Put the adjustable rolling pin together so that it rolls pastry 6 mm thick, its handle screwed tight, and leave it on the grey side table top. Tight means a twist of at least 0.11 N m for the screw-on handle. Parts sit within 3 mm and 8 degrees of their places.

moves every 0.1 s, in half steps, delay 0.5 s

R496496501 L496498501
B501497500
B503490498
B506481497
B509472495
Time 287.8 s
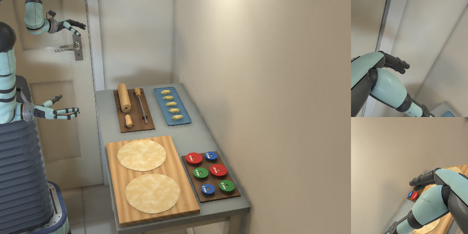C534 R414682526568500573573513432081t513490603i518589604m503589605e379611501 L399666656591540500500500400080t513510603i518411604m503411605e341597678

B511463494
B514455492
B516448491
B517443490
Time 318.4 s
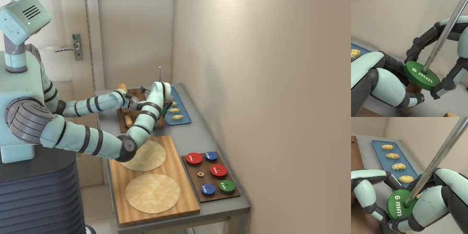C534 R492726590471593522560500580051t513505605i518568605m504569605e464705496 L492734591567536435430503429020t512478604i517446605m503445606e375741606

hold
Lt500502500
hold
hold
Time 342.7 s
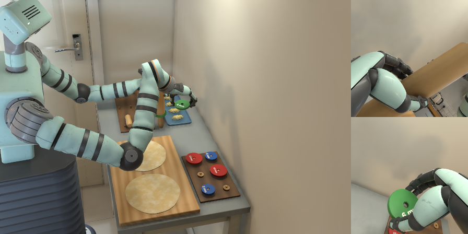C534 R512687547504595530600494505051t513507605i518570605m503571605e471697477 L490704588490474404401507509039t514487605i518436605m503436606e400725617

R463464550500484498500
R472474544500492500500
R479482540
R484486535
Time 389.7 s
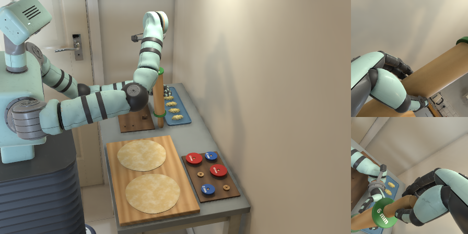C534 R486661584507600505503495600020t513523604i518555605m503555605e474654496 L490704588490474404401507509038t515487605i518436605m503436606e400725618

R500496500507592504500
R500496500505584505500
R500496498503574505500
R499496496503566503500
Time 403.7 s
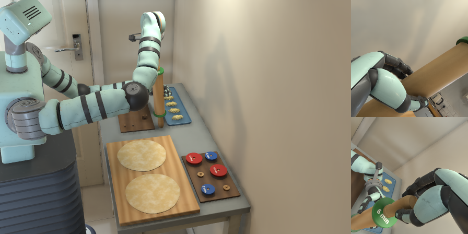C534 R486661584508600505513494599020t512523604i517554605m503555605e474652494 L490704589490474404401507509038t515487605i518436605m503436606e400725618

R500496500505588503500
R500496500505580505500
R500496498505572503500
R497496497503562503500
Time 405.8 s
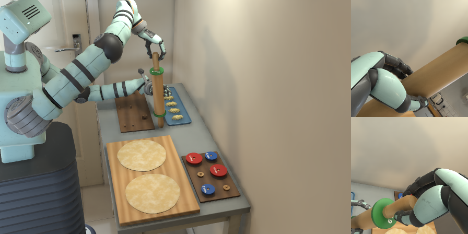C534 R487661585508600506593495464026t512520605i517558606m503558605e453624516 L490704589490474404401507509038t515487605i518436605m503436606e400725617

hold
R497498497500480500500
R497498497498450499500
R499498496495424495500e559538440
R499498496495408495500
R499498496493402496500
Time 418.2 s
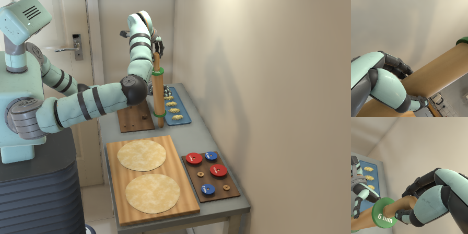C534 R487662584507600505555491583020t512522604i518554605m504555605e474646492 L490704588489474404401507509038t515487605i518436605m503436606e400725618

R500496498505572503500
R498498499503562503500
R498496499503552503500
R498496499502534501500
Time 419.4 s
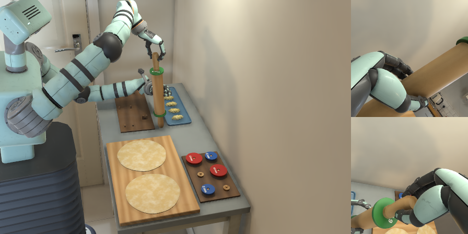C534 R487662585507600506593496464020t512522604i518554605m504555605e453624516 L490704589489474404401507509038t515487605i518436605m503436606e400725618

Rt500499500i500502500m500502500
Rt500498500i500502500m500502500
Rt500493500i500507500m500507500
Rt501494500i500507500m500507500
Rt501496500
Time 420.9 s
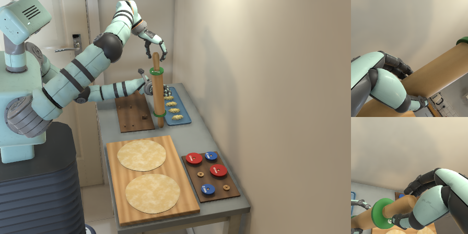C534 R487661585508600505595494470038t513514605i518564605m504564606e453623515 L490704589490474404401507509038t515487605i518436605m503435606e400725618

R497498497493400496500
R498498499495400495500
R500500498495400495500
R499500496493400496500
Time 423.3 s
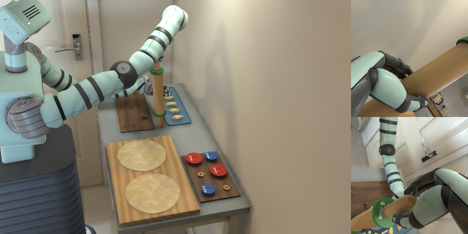C534 R487662584507600506423502564032t513517605i517562605m504561606e464646516 L490704589490474404401507509038t515487605i518436605m503436606e400725618

R497498497t501511497i500495498m500496498
Rt502519494i500490497m500494497
Rt502524492i499487495m500492496
Rt502522493
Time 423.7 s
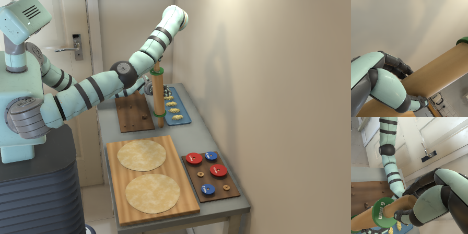C534 R487662584507600506423502564023t513520605i518556606m504555606e464646516 L490704589490474404401507509038t515487605i518436605m503435606e400725618

Ri499486496m501491497
R497496497502518500500
R497496497504544501500
R497496497505566505500
R499498496508580506500
R500498498507590504500
R498496499508596506500e517504446
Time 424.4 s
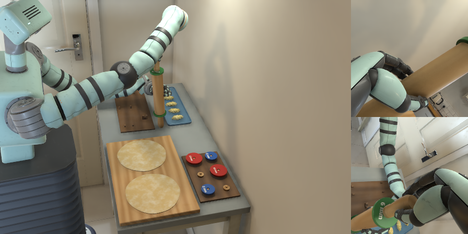C534 R487662584507600505424502565020t513522604i518555605m503554606e464646516 L490704589490474404401507509038t515487605i518436605m503436606e400725618

R496496501510598506500
R498498500510598506500
R498498500508598506500
R498496500508598506500
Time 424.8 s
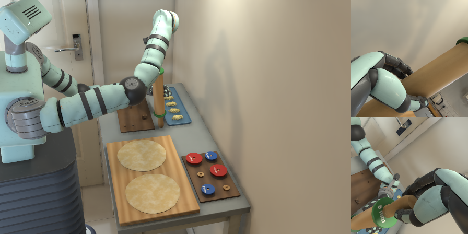C534 R487662584508600505467498594020t513522605i518554605m504554606e472652502 L490704589490474404401507509038t515487605i518436605m503436606e400725618

R500496502507598504500
R500498502507598504500
R500498500507596504500
R500496498505588505500
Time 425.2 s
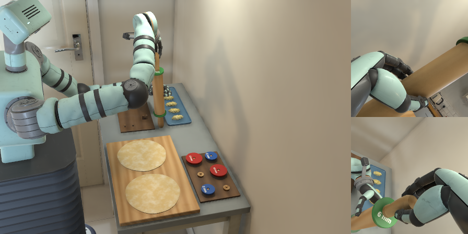C534 R487662584507600505539492592020t512522605i518554605m504554606e474649492 L490704589490474404401507509038t515487605i518436605m503436606e400725617

R500496498505580505500t505523492
R500496498505572503500
R500496498503562503500
R498496499503552503500
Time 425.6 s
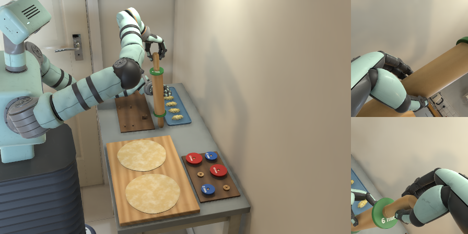C534 R487662585507600506591491541020t512522604i518554605m504554606e469635497 L490704589489474404401507509038t515487605i518436605m503435606e400725617

R498496499502534501500
R497496497500514500500
hold
hold
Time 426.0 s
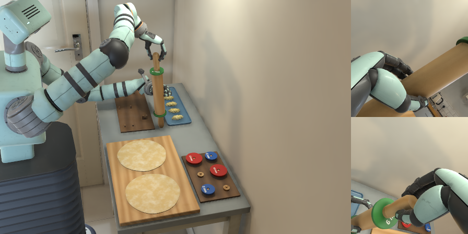C534 R487662585507600506598494484020t512522604i518554605m504554606e458625509 L490704589489474404401507509038t515487605i518436605m503435606e400725617

Lt501478495i499513498m500509498
Lt500490498i500506499m500504499
Lt500501500i500499500m500499500
Lt500501500
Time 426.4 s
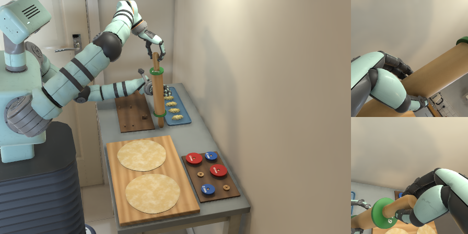C534 R487662585507600506593495464020t512522604i518554606m504554606e452623516 L490704589489474404401507509038t515487605i518436605m503435606e400725617

Lt500501500i500499500m500498500
Rt505522493i499487495m500491496 Lt500502500i500498500m500498500
Lt500503500i500496500m500496500
Lt499505500i499495500m500496500
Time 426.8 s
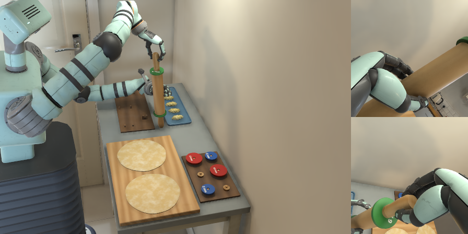C534 R487662585507600506593495464020t512522604i518554606m504554606e452623516 L490704589489474404401507509040t515487604i519435606m503435606e400725617

Lt498503500i499497500
Lt498501500
hold
Rt501522492i499486495
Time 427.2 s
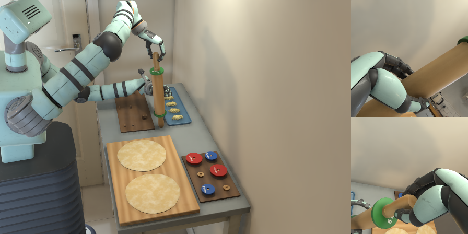C534 R487662585507600506593495464020t514522605i518554605m504554606e452623516 L490704589490474404401507509044t515490605i519433606m503432606e400725618

L497498497
L497504497t500499500
L499508496
L499512496
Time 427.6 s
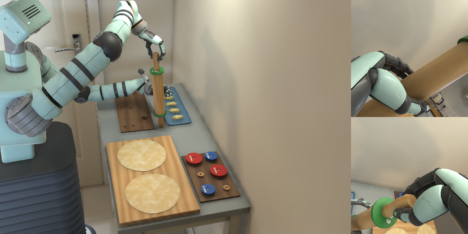C534 R487662585507600506593495464020t515522605i518555605m503554606e452623516 L490704589490474404401507509051t513493605i518429606m503429606e400725618

L499516496
Rt500522493 L497512497
hold
hold
L499496496
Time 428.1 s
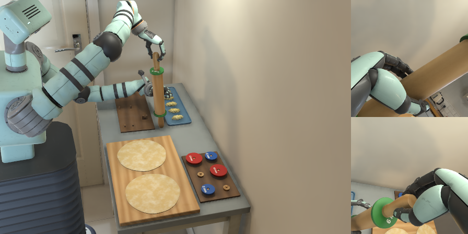C534 R487662585507600506593495464020t515522604i518555605m503554606e452623516 L490706589490474404401506509050t513492605i518429606m503429606e400725617

Rt500520493i499487495m500493497 Lt500499500m500502500
Rt500509498i499494499m500497499 Lt500495500i500504500m500506500
Rt501500500i500501500m501500500
Rt500499500i500501500m500501500 Lt500495500i500504500m500506500
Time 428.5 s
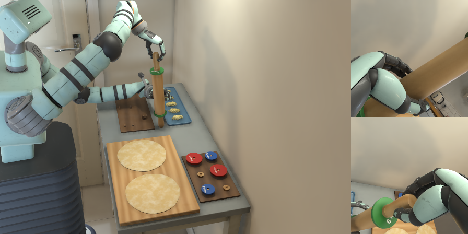C534 R487662585507600506593495464020t515522605i518555605m503554606e452623516 L490709589490474404401507509050t513492605i518429606m503429606e400726616

Rt500499500i500502500m500502500 Lt500496500i500505500m500501499
Rt500499500i500502500m500502500 Lt500501500i500505500
Rt500497500i500504500m500504500 Lt500494499i500504499m500504499
Rt499491500i500509500m500510500 Lt501483497i500510498m501508498
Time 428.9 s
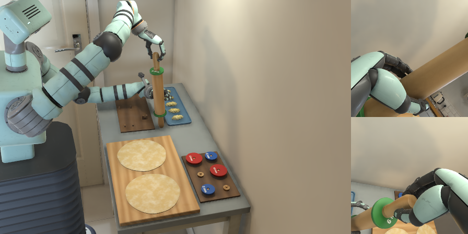C534 R487662585507600506593495464021t514522605i518555605m503554606e452623516 L490709589490474404401507509045t513490605i518431606m503432606e400725616

Rt499490499m500510499 Lt502472493i499516496m501511497
Rt499494499 Lt502471492i499517496m500511497
Rt499499500 Lt502471492i499518496m500512497
hold
hold
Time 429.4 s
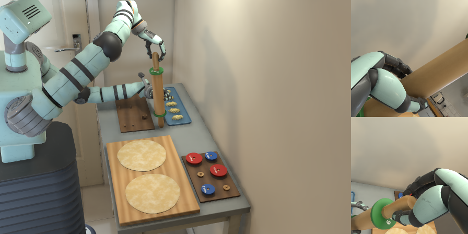C534 R487662585507600506593495464029t514518605i518559605m503558606e452623516 L490709589490474404401507509041t513488605i518434605m503434605e400725616

Rt500501500
hold
R499494496
R499490496
R497478497
R497466497
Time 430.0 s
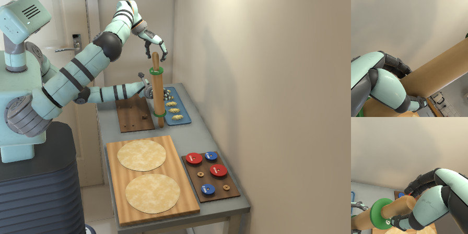C534 R487662585507600506593495464043t513511605i518566606m503567605e452623516 L490709589490474404401507509038t513486604i517435605m503435605e400725616

R499454496 L498494499
R499446496501500498500 L498492499
R496442493501502496500 L499486496
R497440488500502494500 L499476496
R497442486502502491500 L498468499502500500500
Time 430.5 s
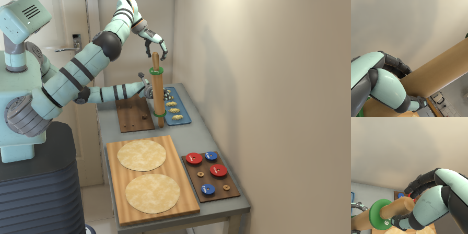C534 R487660585507600506593495464042t513512605i518566606m503567605e452622516 L490709589490474404401507509038t513486604i517435605m503435605e400725616

R499448486503502489500 L496464501506498499500
R498464484503498489500 L493470506512496499500
R498484484501492489500 L493478512520492499500t505471491
R500502484501488489500 L494484518529490499500
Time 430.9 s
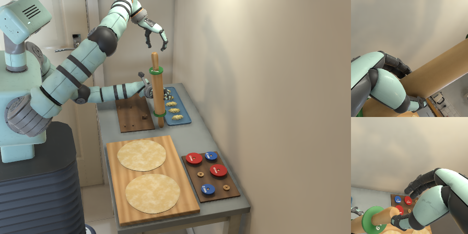C534 R487649584508599506593494463042t513512605i518566606m503567605e448619517 L490708589490474404401506509038t512486604i517435605m503435605e400725617

R500514484501484489500 L493488522533490498500
R498518484500484490500e533512465 L491490523533488498500
R498520484500484492500e531516468 L491492523534488498500
R500518484500484492500 L491492523534490498500
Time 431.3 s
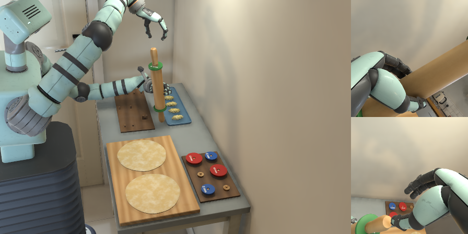C534 R488639582516598508592488463042t513512605i518566606m503567605e446614515 L490702590491479403401507508038t511486604i517436605m503435605e399724620

R500518484500484492500 L491490523534488498500
R498520484501482489500 L491488521534488498500
R498522484501482489500 L491490521535488500500
R498522484500484492500 L493492520535488500500
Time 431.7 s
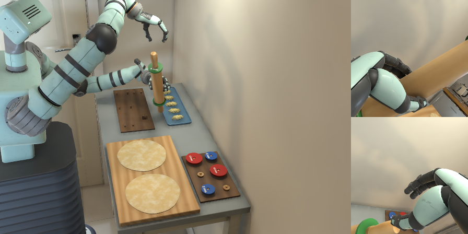C534 R488641580523597510594481473042t513512605i518566606m503567605e451614507 L489701595499502400400506501038t512486604i517435605m503435605e396721628

R500528484500484492500 L493496520534488498500
R500540485500484492500 L491504523534490498500
R500556485500486492500 L491512523534488498500e487490514
R500570485500488492500 L491520523534488498500
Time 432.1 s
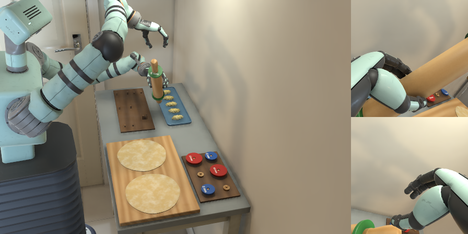C534 R489646577528595514595474485042t513512605i518566606m503567605e457616499 L488701600508528404401508494038t513486604i517435605m503435605e392717636

R500580485500488494500 L491526523534488498500
R499584486500486494500 L491528523534488498500
R499586486500486492500 L491530523534488498500
R499586488500488492500 L493530522534488498500
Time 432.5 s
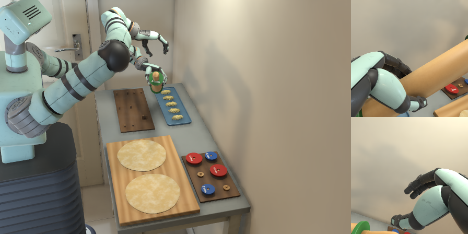C534 R489653574533593518594467497042t513512605i518566606m503567605e462620492 L487702606517552417401512487038t513486604i517435605m503435605e388712643

R499586488500488494500 L493530522534486498500
R499586486500488494500 L491532521534486498500
R499584486500488494500 L491532521533488498500
R499576488500488494500 L494530516526492498500
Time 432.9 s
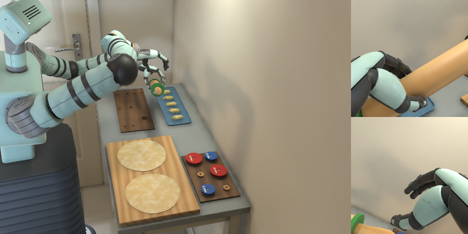C534 R490671572536591522592461507042t513512605i518566606m503567605e468629488 L486710612525572435403518482038t513486604i517435605m503435605e384711645

R500566492501492496500 L494530510520494499500
R499556494501496498500 L495532505512494499500
R497548497 L498530500506498499500
R497530497 L498520499
